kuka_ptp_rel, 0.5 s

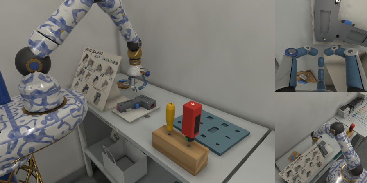R joints 11 42 16 104 -17 36 -138, 524 12 873, 0 1 -100, -89 46 0, 20, tips 0 -18 133, 16 9 133, -15 9 133. Torso joints 574. Base. Camera -73 -743 1303, 57 71 -42, 77 -64 -5

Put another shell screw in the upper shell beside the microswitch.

PTP_REL {A1 -14.38, A2 6.70, A3 -0.41, A4 -12.30, A5 0.56, A6 6.07, A7 11.39}
GRIP(20.5)
